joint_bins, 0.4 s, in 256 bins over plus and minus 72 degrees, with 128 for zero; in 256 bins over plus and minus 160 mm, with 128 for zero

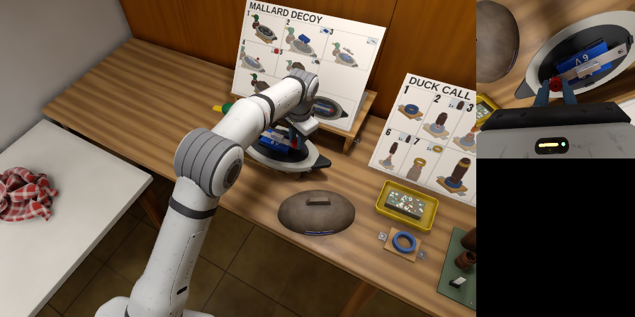R joints 22 41 72 0 67 21, 663 -242 120, 1 0 -100, 68 73 0, 23. Torso joints 445. Base. Camera 27 -263 900, 57 19 -80, 20 -98 -9

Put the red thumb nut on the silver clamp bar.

128 128 129 128 127 216 30 128 128 128 128
